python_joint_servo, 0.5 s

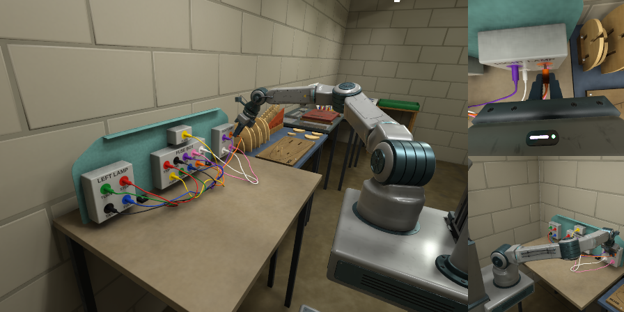R joints 67 73 77 74 107 -53 -171, 699 -338 135, 49 -2 -87, -6 -100 -1, 12. Torso joints 555. Base. Camera 173 723 492, 42 -83 -37, -88 -46 4
arm.servo_j([1.162, 1.266, 1.337, 1.290, 1.859, -0.928, -2.987])
arm.gripper.move(0.012)
torso.move(0.555)
base.move(0.000, 0.000, 0.000)

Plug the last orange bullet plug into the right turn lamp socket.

arm.servo_j([1.114, 1.288, 1.333, 1.215, 1.860, -0.932, -3.014])
arm.gripper.move(0.000)
base.move(0.000, 0.000, -0.001)
